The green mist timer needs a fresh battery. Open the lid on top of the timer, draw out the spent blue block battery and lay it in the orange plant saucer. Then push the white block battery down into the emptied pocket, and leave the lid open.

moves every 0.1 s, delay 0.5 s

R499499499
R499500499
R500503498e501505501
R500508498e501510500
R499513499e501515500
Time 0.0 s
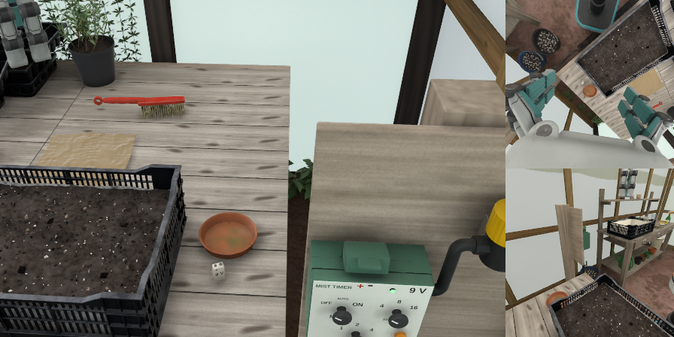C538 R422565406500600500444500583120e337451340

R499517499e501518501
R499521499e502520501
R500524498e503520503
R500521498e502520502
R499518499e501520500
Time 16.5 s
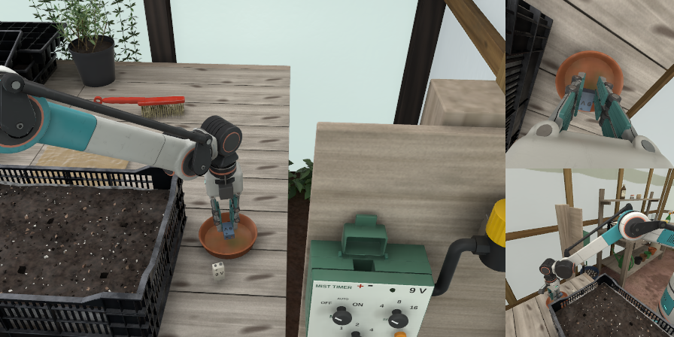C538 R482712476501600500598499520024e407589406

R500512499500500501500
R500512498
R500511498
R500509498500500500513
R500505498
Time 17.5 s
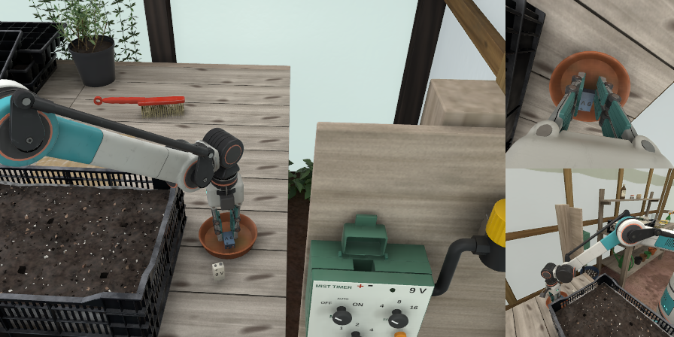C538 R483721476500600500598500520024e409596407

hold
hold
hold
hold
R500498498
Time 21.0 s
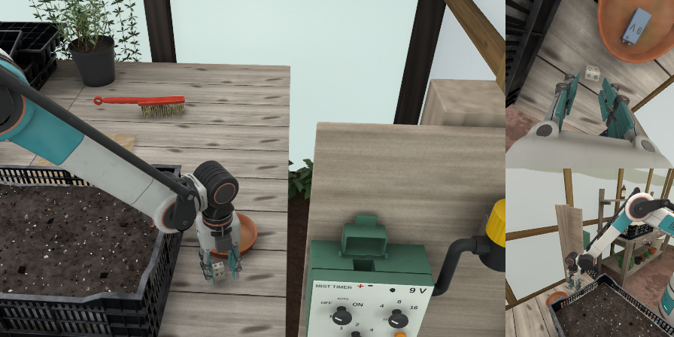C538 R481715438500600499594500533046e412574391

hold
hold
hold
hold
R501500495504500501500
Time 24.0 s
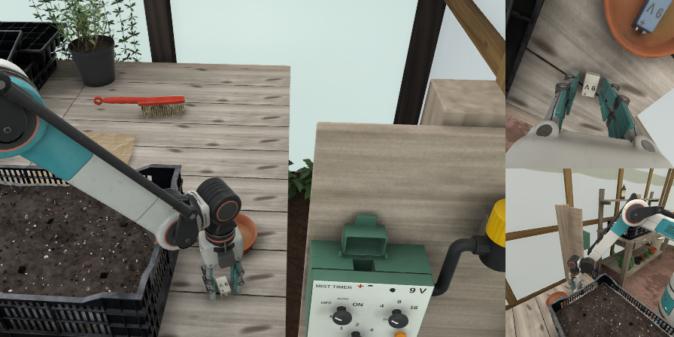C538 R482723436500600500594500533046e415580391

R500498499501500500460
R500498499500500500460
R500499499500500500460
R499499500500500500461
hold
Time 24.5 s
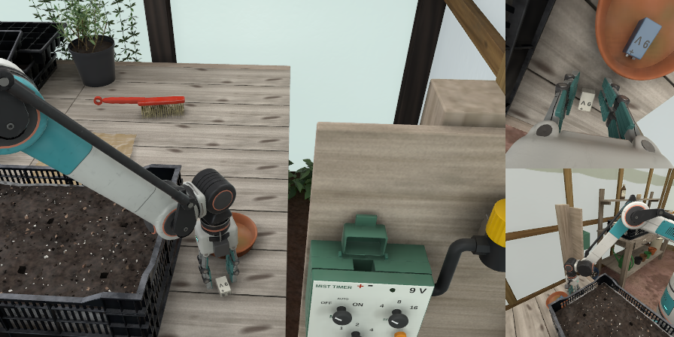C538 R479723442500600499594500533046e413581395

hold
hold
hold
R501487498504501500500
R502474497508502499500
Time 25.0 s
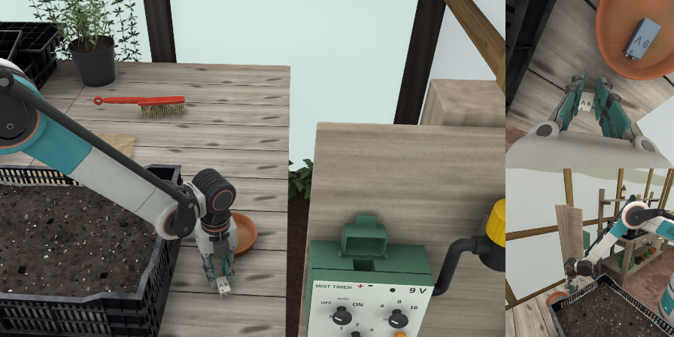C538 R479723442500600500594500533025e413581395

R506461491511503499500
R512454485513503500500
R515452480514503500500
R516453478514504499500
R515453476514504500500
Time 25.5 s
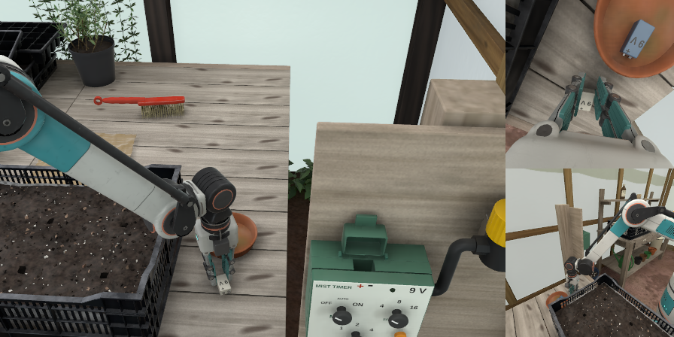C538 R480720442500600503595499532024e413579394

R513454472514503500500
R510456469514503500500
R507457467514503500500
R505459465513503500500
R504460463513504501500
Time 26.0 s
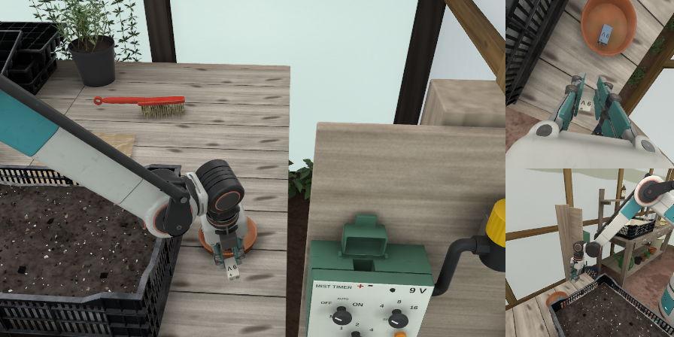C538 R486698435502597525596491526024e410560379

R502461462514503501500
R502462461514503501500
R501462461514503501500
R501462462514502501500
R501462462514502501500
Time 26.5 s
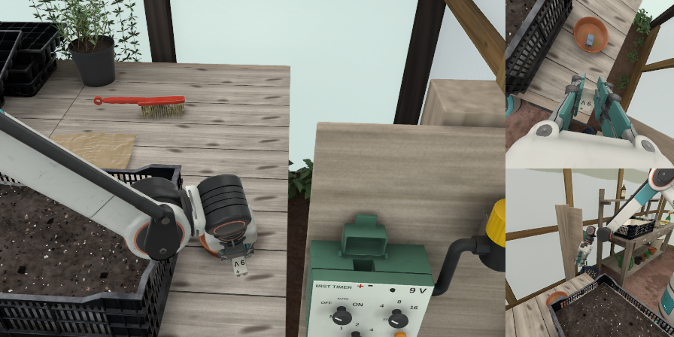C538 R491672416504586551598486516024e405545360

R501461462514502502500
R502461462514502502500
R504462462514502502500
R509462463514502502500
R513462464514502502500
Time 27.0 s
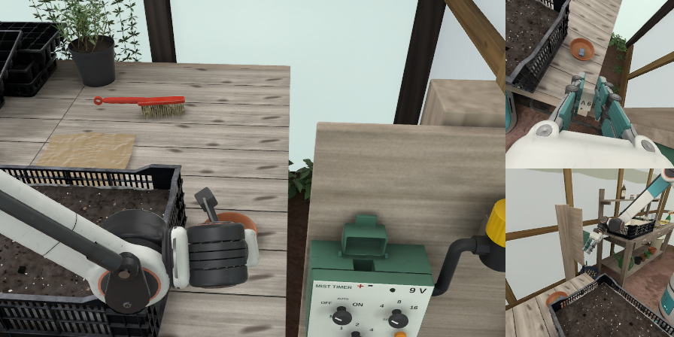C538 R493652395506570571599485507024e399537344

R521465467514501502500
R529468471514501502500
R539475480514501502500
R546481489514501502500
R551488497514501502500
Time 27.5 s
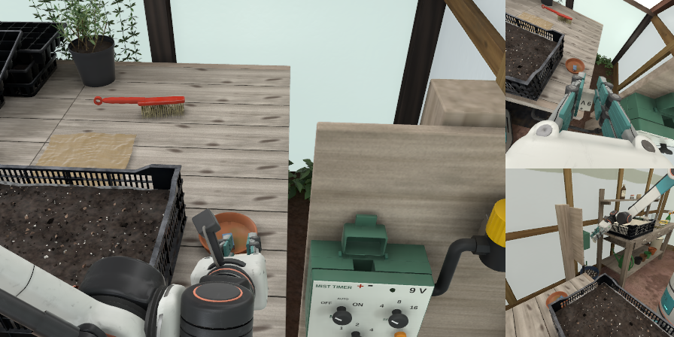C538 R496631374507550587599488499024e396534332

R552492501514501502500
R547497505515502502500
R540501507514502502500
R529504509512501502500
R518506509510500502500
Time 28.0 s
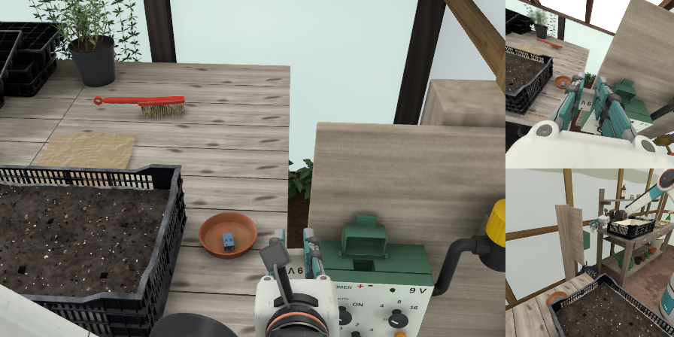C538 R513618363506529596600493495024e407544323

R508504506506500501500
hold
hold
hold
hold
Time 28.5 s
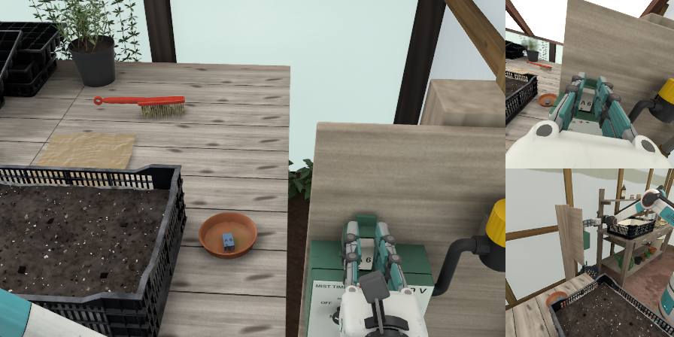C538 R537617365507505600600499493024e424568322

hold
R498498502
hold
hold
hold
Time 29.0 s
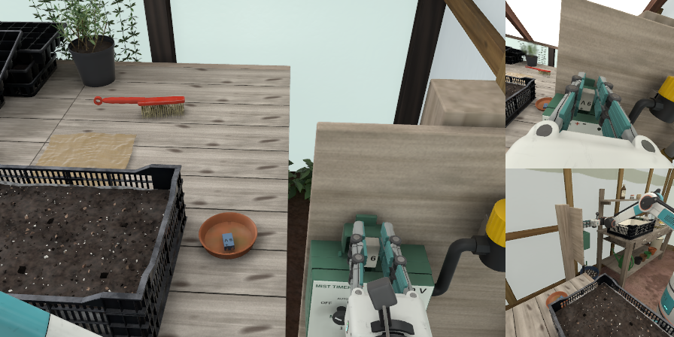C538 R540619366507499600600500493024e426572322

R498500502
R498501503500501500500
R498502503
R498502501
R498503500
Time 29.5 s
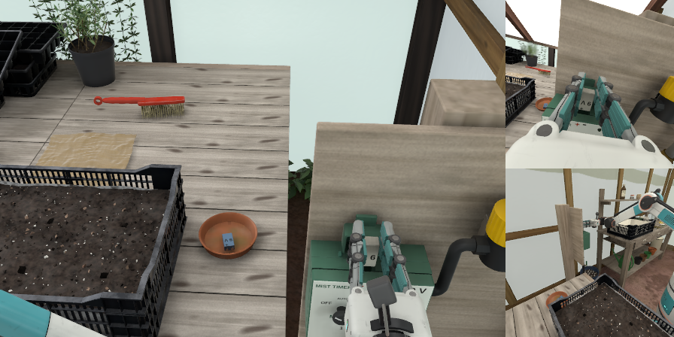C538 R540619367507500600600500493024e426572322

R498504500
R498506500
R499508501
R499511501
R499513501
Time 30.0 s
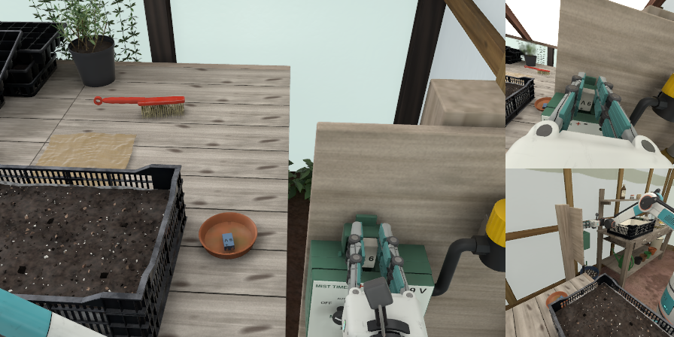C538 R539621367508499600600500492024e426572322

R499512501498500500500
R498510501
hold
R499507502
hold
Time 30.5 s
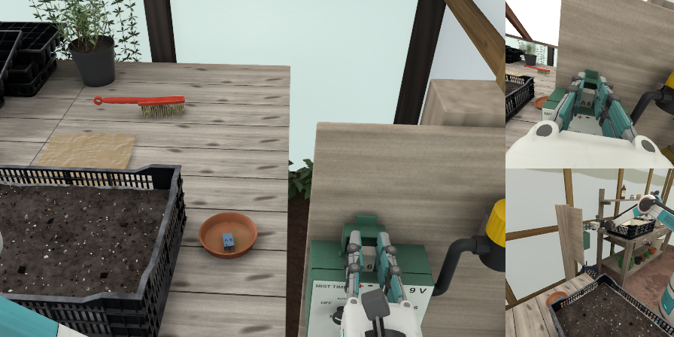C538 R539625367508499600600500492024e428575322

hold
R499503502
R499500502498499500521
R499500501499499500500
R498499501
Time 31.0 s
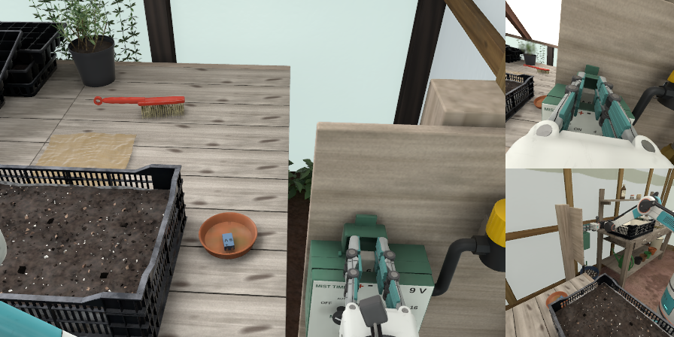C538 R539627367508498600600500492024e429577322

hold
R497496499
R498496492
R497494483
R496490475
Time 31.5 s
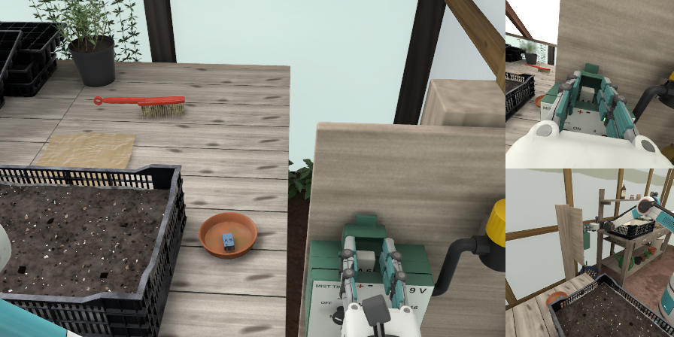C538 R540628367507499600600500493046e429577322

R496487470
R496484468
R496481468
R496484475
R497488482
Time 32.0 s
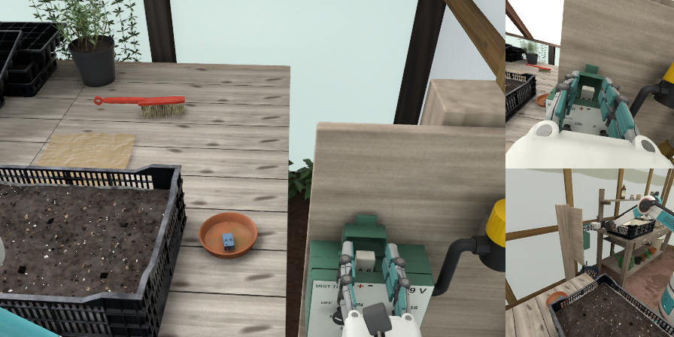C538 R539626362507500600600500493046e428576320

R498493492
R499496498
hold
hold
hold
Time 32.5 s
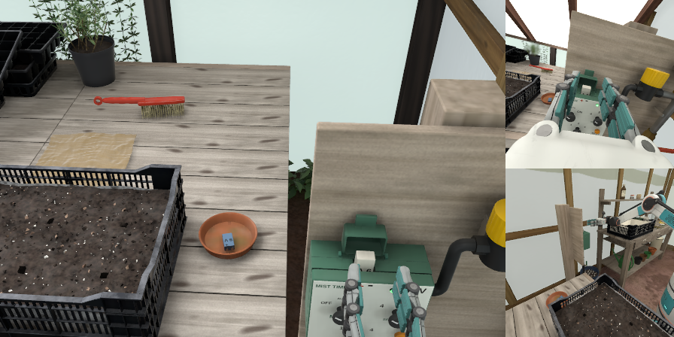C538 R538618346507500600600500493046e425574313

hold
hold
hold
hold
hold
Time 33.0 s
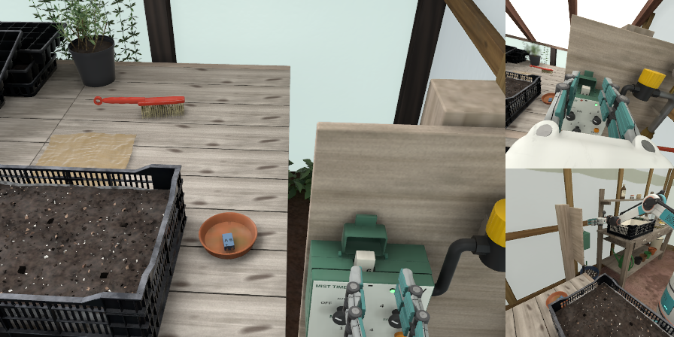C538 R538617345507500600600500493046e425574312

hold
hold
hold
hold
hold
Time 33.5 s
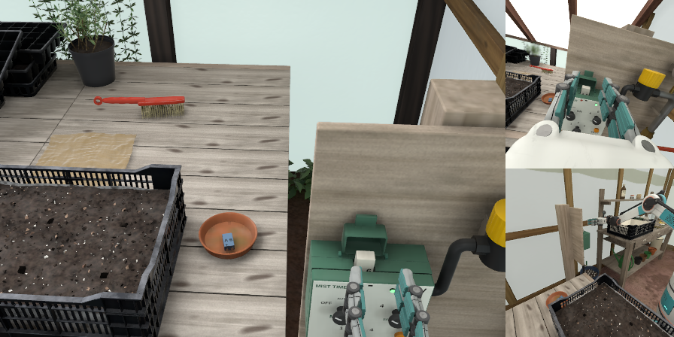C538 R538617345507500600600500493046e425574312

hold
hold
hold
hold
hold
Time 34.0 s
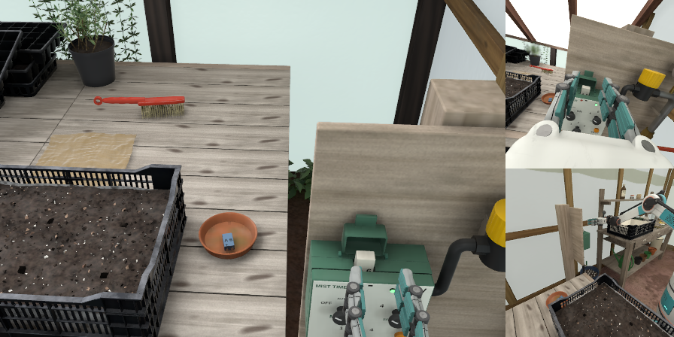C538 R538617345507500600600500493046e425574312

done
